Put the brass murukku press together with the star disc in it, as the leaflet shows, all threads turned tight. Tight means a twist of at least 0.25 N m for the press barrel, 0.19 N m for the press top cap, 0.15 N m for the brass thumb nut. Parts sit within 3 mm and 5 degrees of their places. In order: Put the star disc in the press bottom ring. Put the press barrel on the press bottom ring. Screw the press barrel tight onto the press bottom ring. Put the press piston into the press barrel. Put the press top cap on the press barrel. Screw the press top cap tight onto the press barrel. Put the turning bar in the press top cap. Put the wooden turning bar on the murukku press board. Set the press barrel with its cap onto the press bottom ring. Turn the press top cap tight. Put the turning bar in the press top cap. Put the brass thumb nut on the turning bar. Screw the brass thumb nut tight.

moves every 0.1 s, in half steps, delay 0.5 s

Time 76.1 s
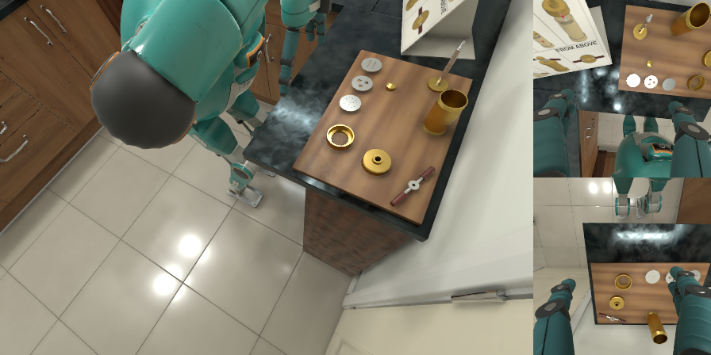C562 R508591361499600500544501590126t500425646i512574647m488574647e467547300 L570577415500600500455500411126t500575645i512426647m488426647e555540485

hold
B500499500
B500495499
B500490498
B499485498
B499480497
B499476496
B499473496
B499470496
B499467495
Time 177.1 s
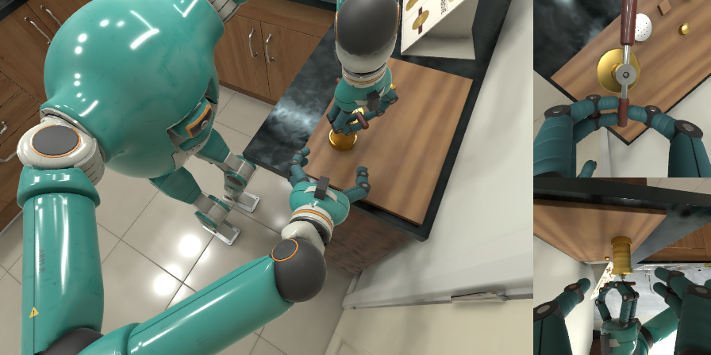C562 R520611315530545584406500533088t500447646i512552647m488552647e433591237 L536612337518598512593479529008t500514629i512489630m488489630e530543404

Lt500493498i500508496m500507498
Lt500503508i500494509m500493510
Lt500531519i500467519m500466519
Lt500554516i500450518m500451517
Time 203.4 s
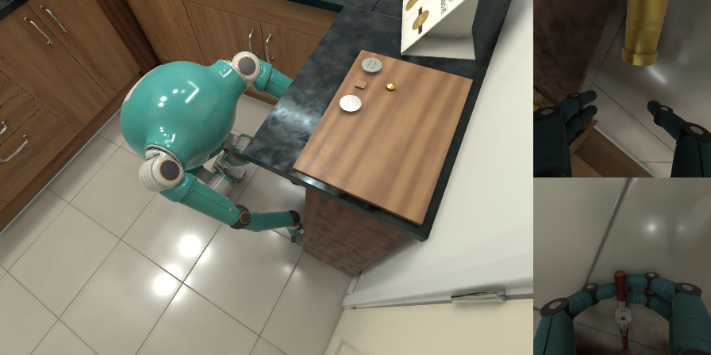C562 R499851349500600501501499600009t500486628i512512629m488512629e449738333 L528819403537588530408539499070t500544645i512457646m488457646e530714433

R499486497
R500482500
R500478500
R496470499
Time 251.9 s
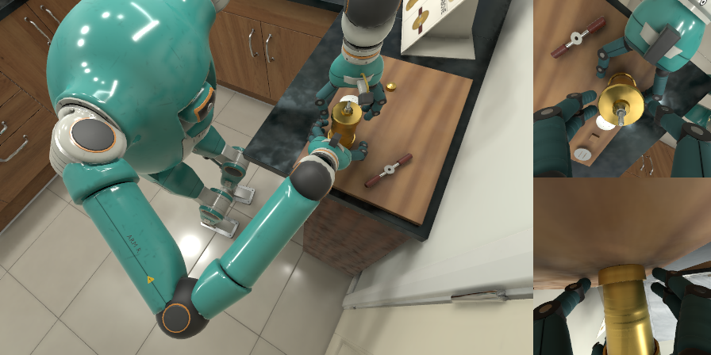C562 R531637348538554575414491550085t500448646i512549647m488550647e454621255 L531616348500600500400500499073t500546645i512456647m488456647e532562423

Ri500487499
Rt500502499
Rt500504498
Rt500506498
Rt500507498
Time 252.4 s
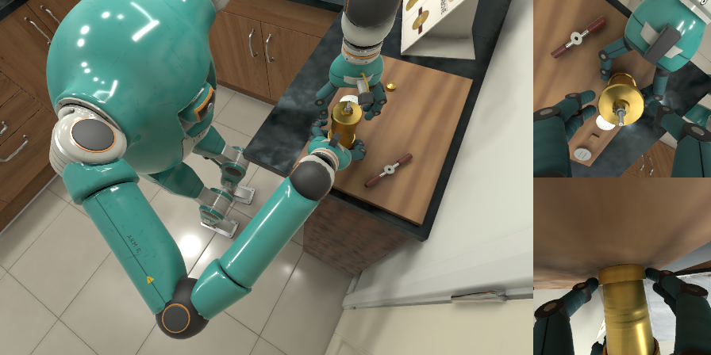C562 R531637348538554575414491550068t500460646i512538647m488551647e454621255 L531616348500600500400500499073t500546645i512455647m488455647e532562423

Rt500508499
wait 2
L500500500500504500500t500492500i500508500m500508500
L500500500500506500500t500488500i500512500m500512500
L500500500500508500500t500488500i500512500m500512500
L500500500500512500500t500489500i500511500m500511500
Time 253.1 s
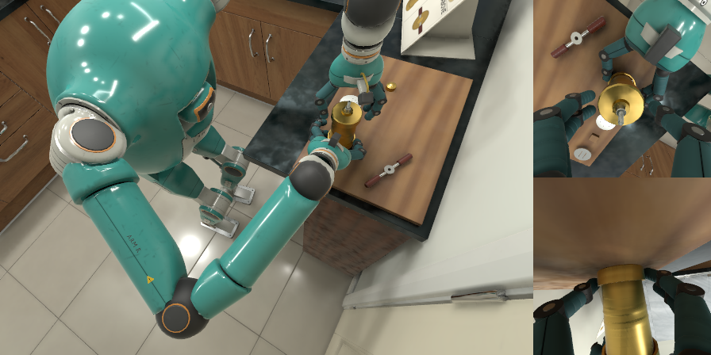C562 R531638348537554575414491549066t500461645i512536647m488551647e454621255 L531616348500600500400500499073t500546645i512455647m488455647e532562423

L500502500500526500500t500490498i500508499m500507499
L500504500500540500500t500479494i500516496m500516496
L500504500500546500500t500469490i500524494m500523494
L500504500500548500500
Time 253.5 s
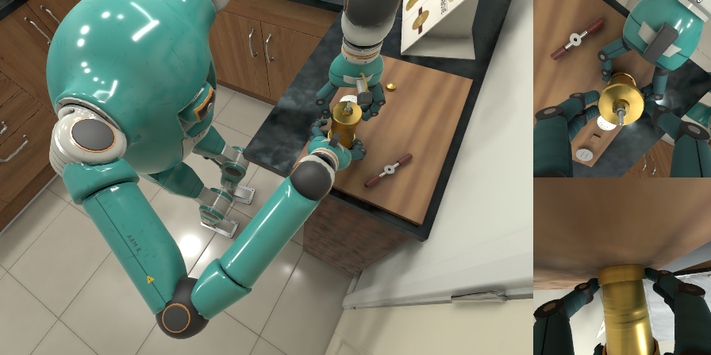C562 R531638348537554575414491549065t500462645i512537647m488551647e455621255 L531616348500600500400500503058t500538646i512463647m488463647e532562423

L500506500500550500500t500468490i500526494m500525494
L500506500501546498500t500469490
L500506500500530500500
hold
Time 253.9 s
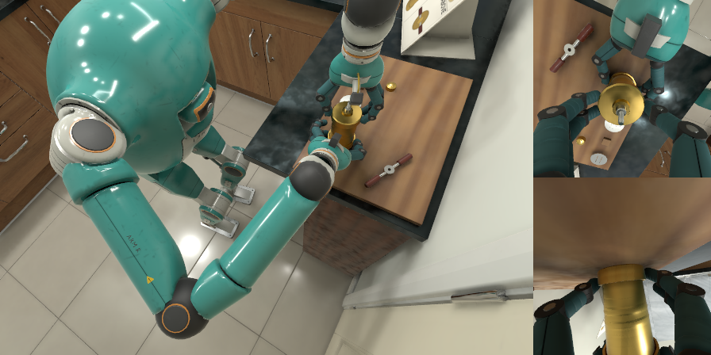C562 R531637348538554575414491550065t500462645i512537648m488551647e454621255 L531616348500600500404500528055t500536645i512464646m488464647e532563423

hold
R500500500500498500500 Lt500474493i500521496m500520496
Lt500479496i500517498m500516498
Lt500499504i500499503m500498503
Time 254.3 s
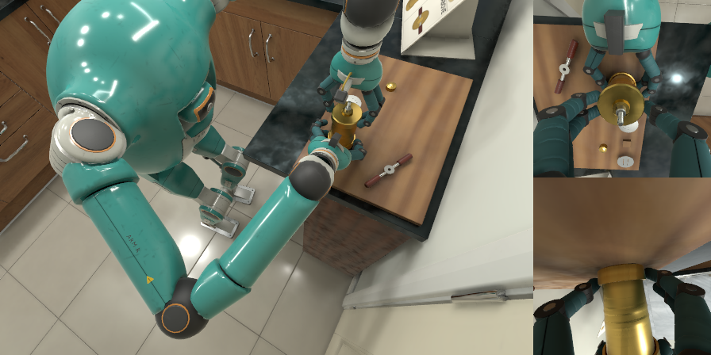C562 R531637348538554575414491550066t500462645i512537648m488551647e454621255 L531616348500600499416501554055t500536645i512464646m488464646e533565423

Lt500524505i500479504m500478504
Lt500536501i500469501m500469501
Lt500532497i500468497m500468497
Lt500519495i500480496
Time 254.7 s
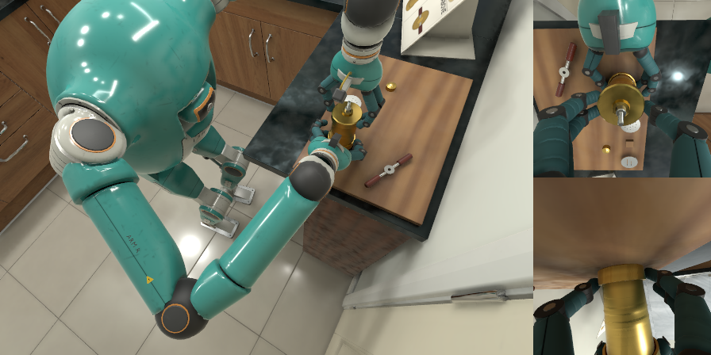C562 R531637348538554575414491550066t500462645i512537648m488551647e454621255 L531616348500600499416500555055t500536645i512463647m488464647e533565423

Lt500508497
Lt500503499
hold
Rt500500501i500491499 L500496500t500496500i500503500m500504500
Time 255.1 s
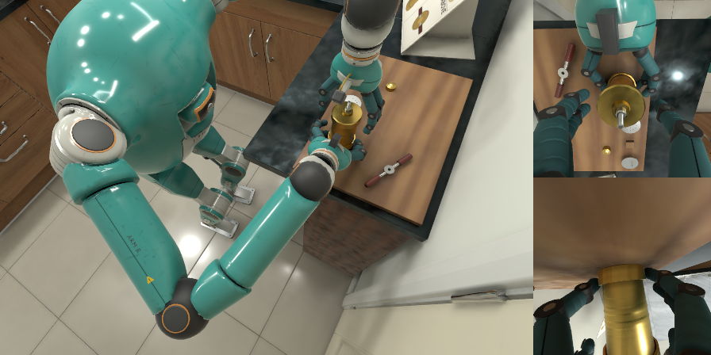C562 R531637348538554575414491550066t500462645i512537648m488551647e454621255 L531617348500600500417500556114t500567648i512436649m488436649e533565423

R498498499t500500501i500497500 L500486500t500488500i500511500m500512500
R497498497t500499500i500501500m500501500 L500472500i500511500e494482498
R498496493t500499499i500503500m500503500 L500456500t500490499i500510499m500510499e491472497
R496494492t500498499i500504500m500504500 L501448498501502498500t500494499i500510499m500510499
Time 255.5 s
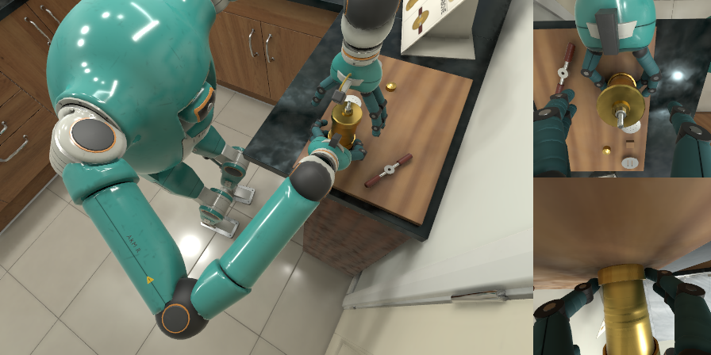C562 R531637348538554575414491550066t500462645i512537648m488551647e454621255 L531617348500600500417500556126t500574646i512427647m488427647e533565423

R491488484t500496500i500505500m500505500 L501454492500504500500t500495500i500511500m500511500
R485478469t500488500i500514499m500509500 L503464478500508500500t500495500i500512500m500512500
R475464449i500512499m500506500 L508482448502512501500t500494500i500512499m500513497
R467450431501496498500m500501500 L514498418500516500500t500492500i500512495m500512493
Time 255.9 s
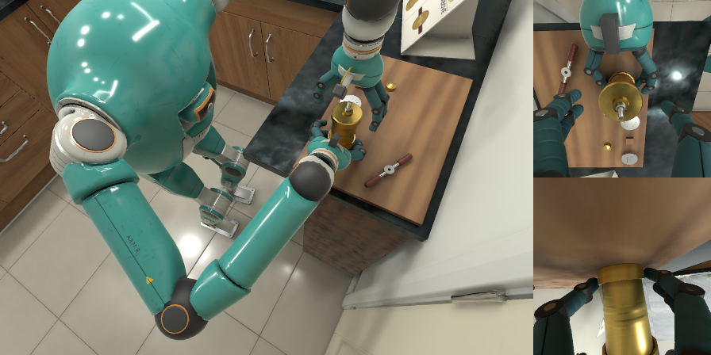C562 R531637348538554575414491550069t500460645i512538648m488552647e454621254 L531611348500600500417500556105t500562646i512439647m488439647e532562423

R468440421502490494500t500497500i500503499m500496499 L535510413501518498500t500492500i500512489m500513487
R474434421504484489500m500494499 L559518421501520498500t500491499i500513485m500512487
R480434423506480487500m500494500 L580530447500520500500t500491495i500509489m500504493
R484440431506478487500m500496500e475484487 L586544473498520499500t500491492i500503494m500503496
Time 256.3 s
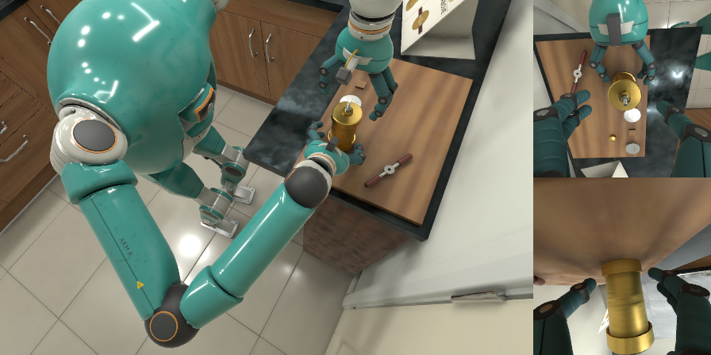C562 R528633343538554575414491550084t500452645i512547648m488559647e451619252 L532604344500600500420500559088t500556646i512450647m488451646e531559420

R489454447505482491500m500497500e487488494 L570568488499520497500t500491488i500501498
R495468466505488493500 L547590493499522497500t500489490
R497486484 L524598498501520498500t500488498i500506498m500506498
L511592499500516500500t500501500i500501500m500501500
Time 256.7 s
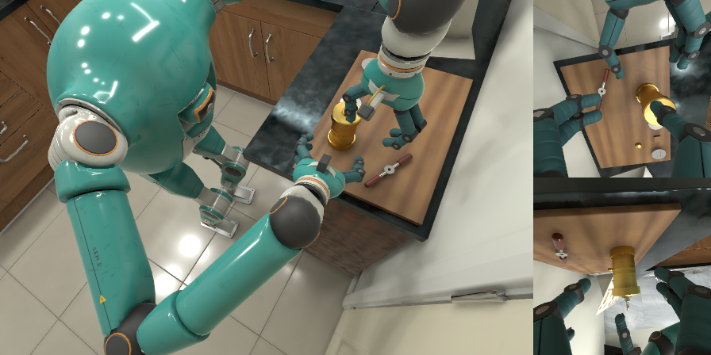C562 R522618324533549580409496540089t500447645i512552647m488555646e439613244 L543607326499600501430499571059t500545644i512469632m488469632e526563398

L503568499498510499500t500501497
L500544500498506499500t500501495
L502522501t500497498i500503499m500503499
Lt500501500i500499500m500499500
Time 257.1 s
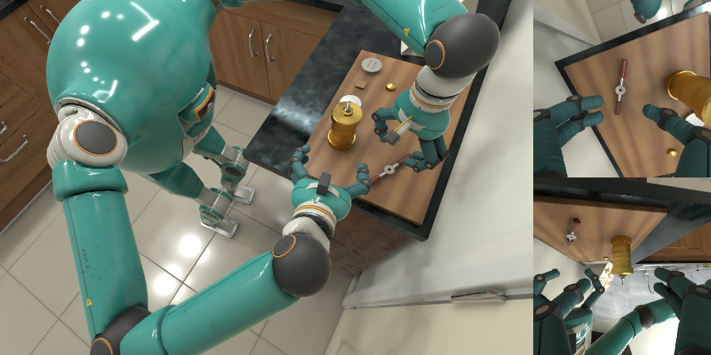C562 R520611315528545585405500531088t500447645i512552647m488552646e437611243 L554625324500600500442499581044t500531633i512470630m488470631e528573394

L500500500t500496498i500502499m500502499
Lt500500499i500498501m500498501
L500502500t500499499i500504501m500504500
L500516500t500499500i500501500m500501500
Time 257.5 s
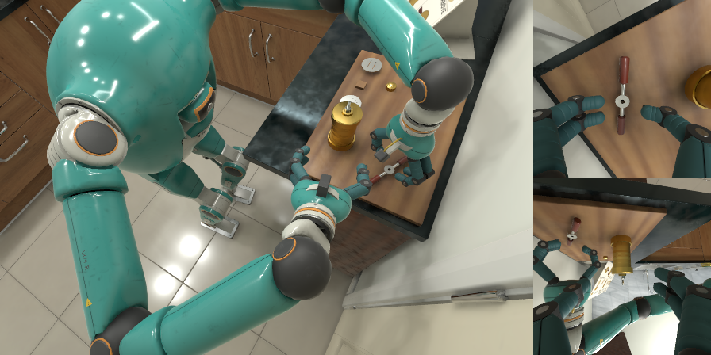C562 R520611315528545585405500532088t500447645i512552647m488552646e437611243 L555636324500600500446500584043t500531630i512471630m488471631e529579395

L502530501t500492498i500506498m500506498
L502536501t500498499i500502499m500502499
L500530500t500493497i500506498m500506498
L500516500501500498500t500500501i500500501m500500501
L500506500t500498500i500502500m500503500
Lt500502502i500498502m500498502
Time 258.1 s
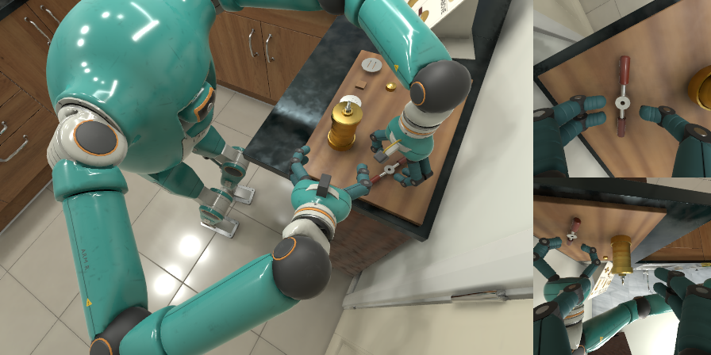C562 R520611315528545585405500532088t500447645i512552647m488552646e437611243 L555638324500600500446500584039t500529629i512474630m488473630e529581395

hold
Lt500497501i500503501m500503501
Lt500495501i500504501m500504501
Li500505500m500505500
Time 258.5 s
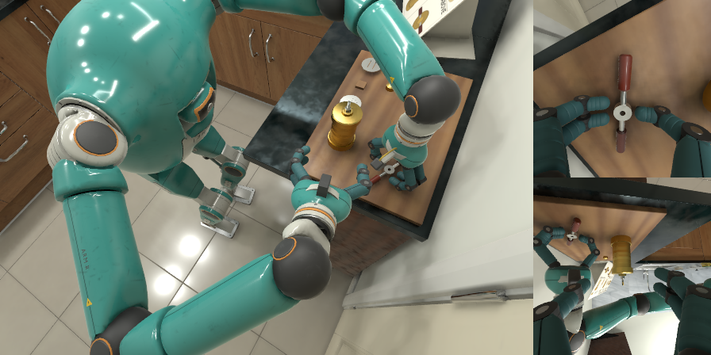C562 R520611315528545585405500532088t500447645i512552647m488552646e437611243 L555643324500600500446500584029t500524628i512477629m488477629e529583395

Lt500496500i500505500m500505500
Li500505500m500505500
Li500505500m500505500
Lt500497500i500505500m500505500
Lt500501500i500505500m500505500
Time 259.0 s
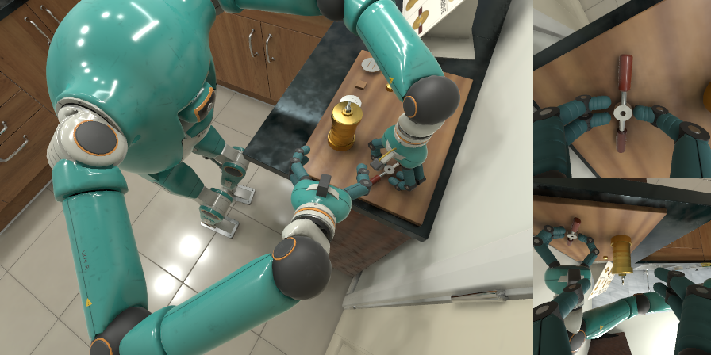C562 R520611315528545585405500532088t500447645i512552647m488552646e437611243 L555643324501600500446500584025t500521629i512479631m488479631e529583395

Li500505500m500500499
Li500505500m500499500
Lt500499500i500500499m500501500
Lt500496499i500501499m500503499
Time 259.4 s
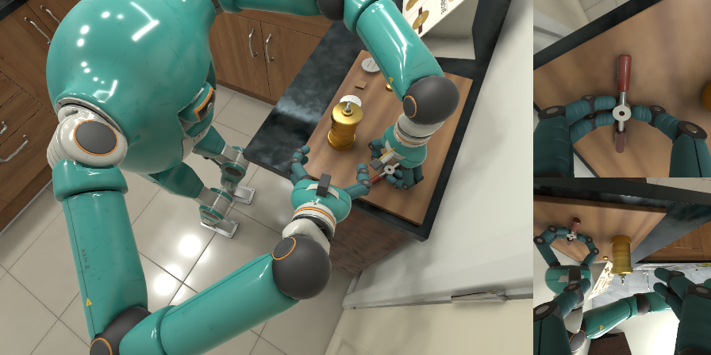C562 R520611315528545585405500532088t500447645i512552647m488552646e437611243 L555643324500600500446500584017t500519629i512485630m488485631e529583395

Lt500494498i500502498m500505498
Lt500494498i500503499m500505498
Lt500494498i500504498m500505498
hold
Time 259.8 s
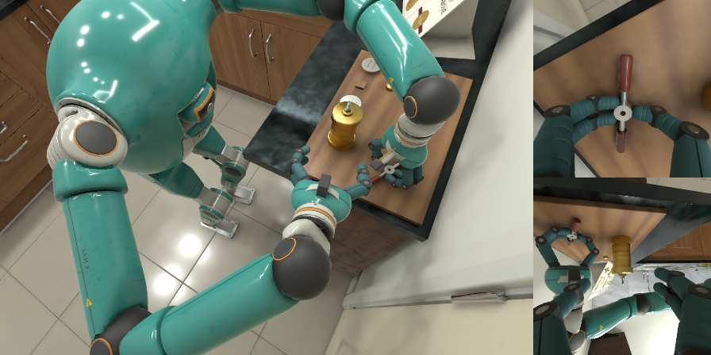C562 R520611315528545585405500532088t500447645i512552647m488552646e437611243 L555643324501600500446500584016t500520629i512489631m488486631e529583395

Lm500505498
hold
hold
hold
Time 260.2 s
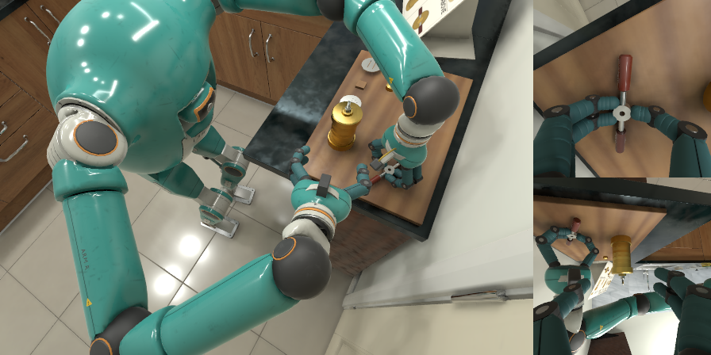C562 R520611315528545585405500532088t500447645i512552647m488552646e437611243 L555643324501600500446500584013t500518629i512488630m488487630e529583395

L500500500
hold
L502498501
L501488503500494500500t500497499i500503500m500504499
L504476508500486500500i500503499
L507464522500478500500
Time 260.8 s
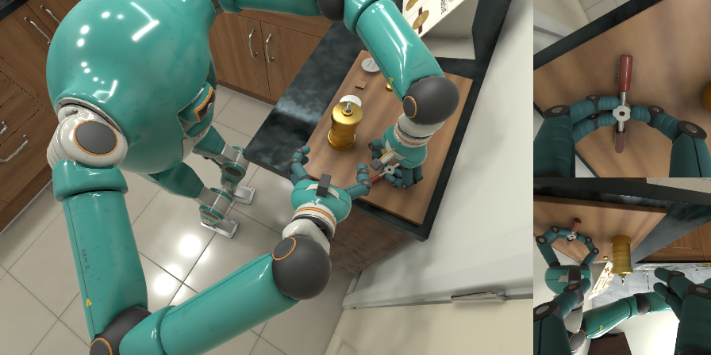C562 R520611315528545585405500532088t500447645i512552647m488552646e437611243 L555643324500600500446500584012t500518629i512489630m488487630e529583395

L513456536500470500500
L515452548499466502500
L517452555499464502500e513466553
L518454559500462500500
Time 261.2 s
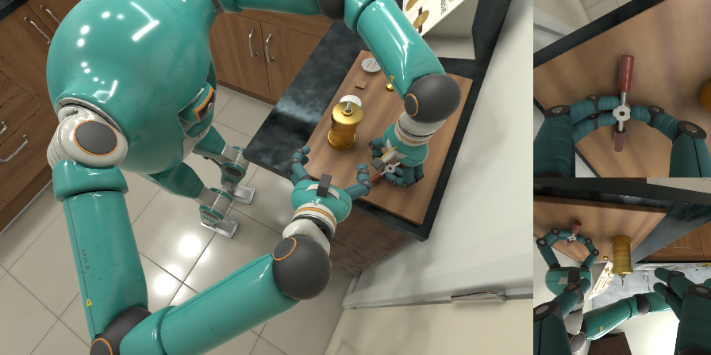C562 R520611315528545585405500532088t500447645i512552647m488552646e437611243 L555641325500600500442500581013t500518629i512489631m488487631e530581396

L516456558500464500500
L509454552500464500500
L499456544500464500500
L489456537502462501500
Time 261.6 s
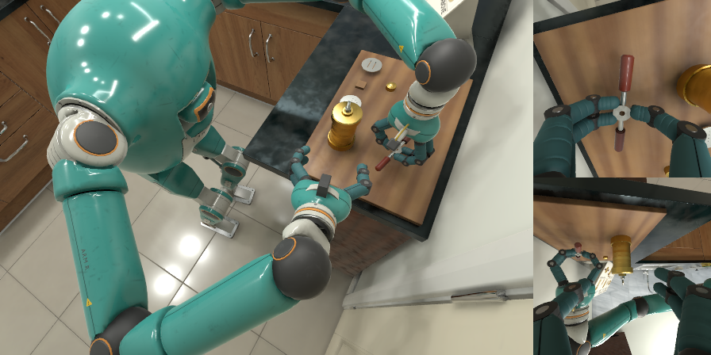C562 R520611315528545585405500532088t500447645i512552647m488552646e437612243 L559631335500600500424500565013t500518630i512489631m488487631e532575405

L479456529501462503500
L468458519499464502500
L460456512500464500500
L450456504500464500500
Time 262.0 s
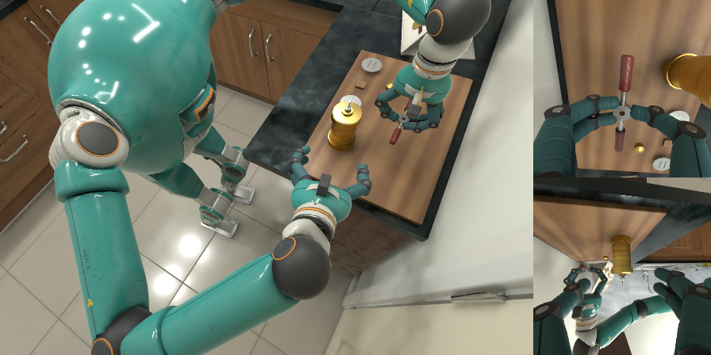C562 R520611315528545585405500532088t500447645i512552647m488552646e437612243 L561622345501600500411501545013t500518630i512489631m488487631e533571414

L439458498500462500500
L438462495500462500500
L443466495499464502500
L449478493499466502500e490472499
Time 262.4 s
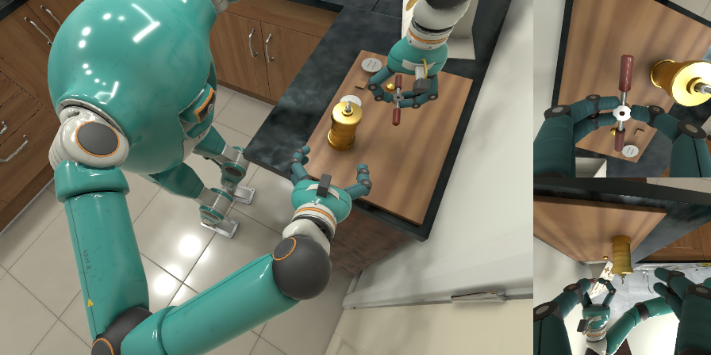C562 R520611315528545585405500532088t500447645i512552647m488552646e437612243 L554612351500600500401500515013t500518630i512489631m488487631e532564422

L460490494500468500500
L473502497500476500500
L487512500501486503500
L498510499501492503500
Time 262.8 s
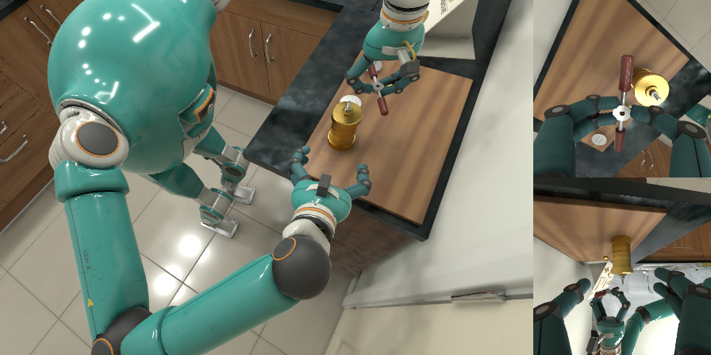C562 R520611315528545585405500532088t500447645i512552647m488552646e437612243 L541603350500600500401500487013t500518630i512489631m488487631e530558423

hold
hold
hold
L489510494501502498500
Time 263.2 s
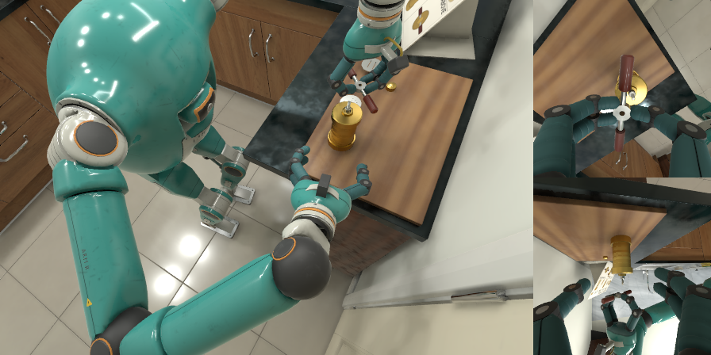C562 R520611315528545585405500532088t500447645i512552647m488552646e437612243 L535603349500600500405500469013t500518630i512489631m488487631e529555423

L482520490503502497500
L482524490505500498500
L487520494
L492518497
L498514499
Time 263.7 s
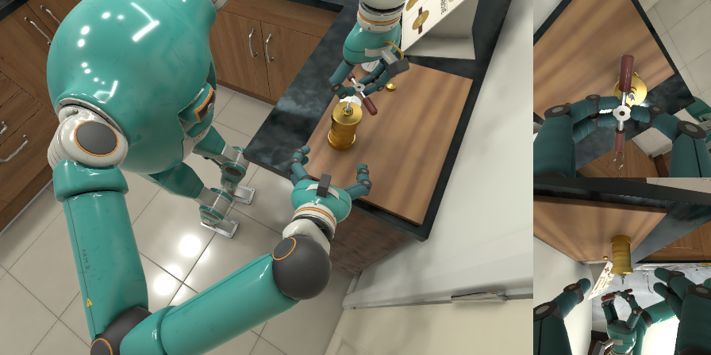C562 R520611315528545585405500532088t500447645i512552647m488552646e437611243 L535604349500600501405500468013t500518630i512489631m488487631e530556423

Lt500496498i500502499m500505497
hold
hold
L500506500
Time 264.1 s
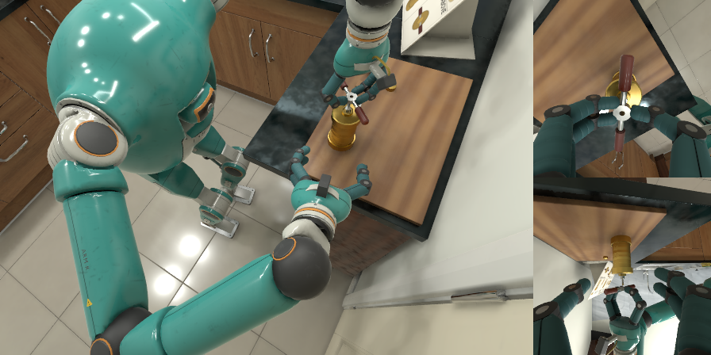C562 R520611315528545585405500532088t500447645i512552647m488552646e437611243 L531608347501600503405502468013t500518630i512489631m488487631e530557420

L500514500
L500516500
L500514500
hold
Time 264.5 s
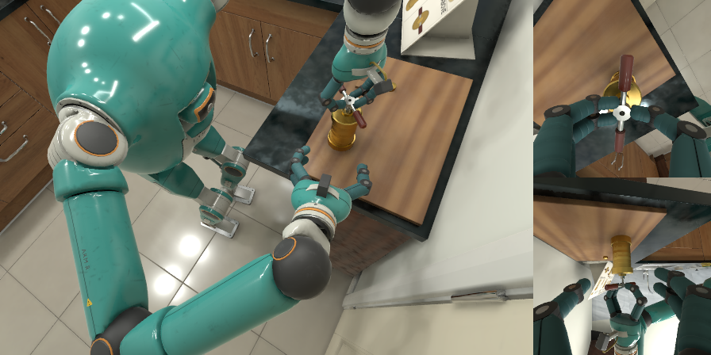C562 R520611315528545585405500532088t500447645i512552647m488552646e437611243 L531610347501600503405502468013t500518630i512489631m488487631e530558420

hold
hold
L500500500501500498500t500498499i500501500m500502499
Lt500499500i500501500m500501500
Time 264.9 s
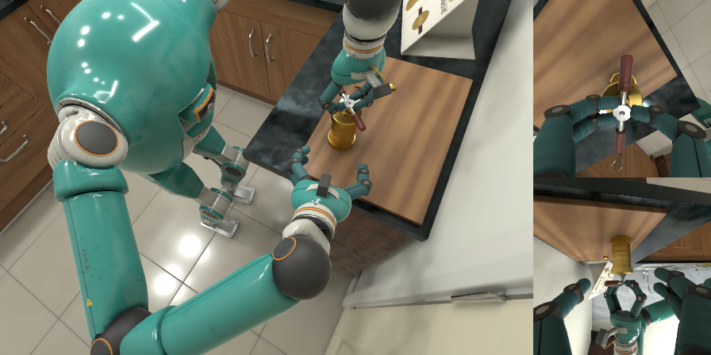C562 R520611315528545585405500532088t500447645i512552647m488552646e437611243 L531612347501600503405502468013t500518630i512489631m488487631e531559421

Lt500502500i500498500m500499500
L500498500t500503500i500497500m500497500
Lt500504500i500496500m500496500
Lt500507500i500489500m500491500
Lt500510501i500486500m500487500
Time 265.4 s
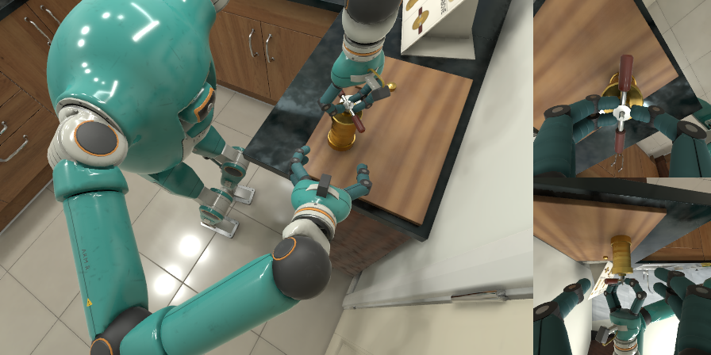C562 R520611315528545585405500532088t500447645i512552647m488552646e437611243 L531613347502600503405503468013t500518630i512488631m488487631e531559420

Lt500507501
hold
Lt500501500
Lt500500499
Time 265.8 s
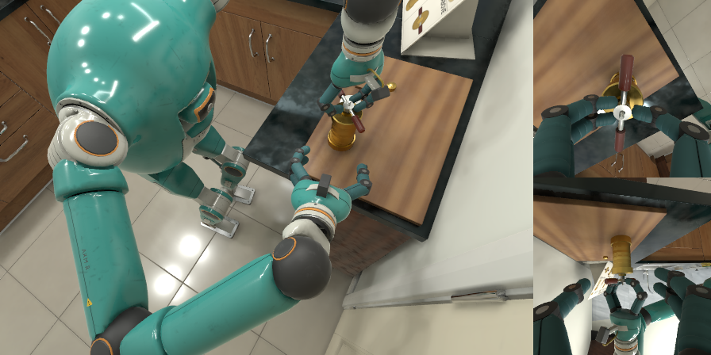C562 R520611315528545585405500532088t500447645i512552647m488552646e437611243 L531613347502600503405503468020t500522630i512485631m488484631e531559420

hold
L500490500
L500474500497500501500
L503456503
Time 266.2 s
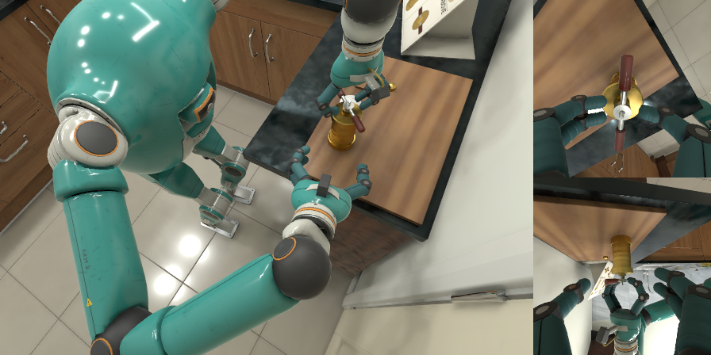C562 R520611315528545585405500532088t500447645i512552647m488552646e437611243 L531613347502600503405503468040t500530631i512472631m488472631e531559420

L507442509497500503500
L509440510497500503500
L509454510497500501500
L507474509
hold
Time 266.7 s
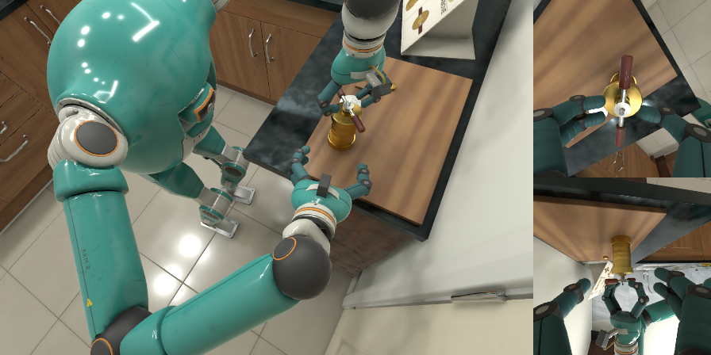C562 R520611315528545585405500532088t500447645i512552647m488552646e437611243 L532609347502600502405502468041t500530630i512472631m488472631e530557421

hold
hold
Lt500501502i500498502m500499502
Lt500510510i500489510m500489510
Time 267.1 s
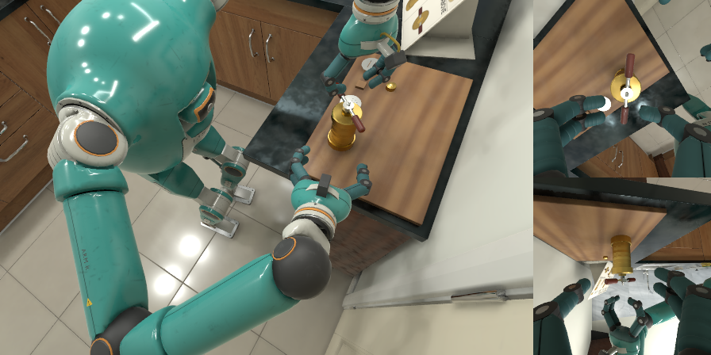C562 R520611315528545585405500532088t500447645i512552647m488552646e437611243 L533598349500600500405500468041t500530630i512472631m488472631e529554423

Lt500522516i500472516m500472516
Lt500536514i500465514m500465514
Lt500534506i500470506m500471506
Lt500522501m500484501
Lt500511499i500490499m500490499
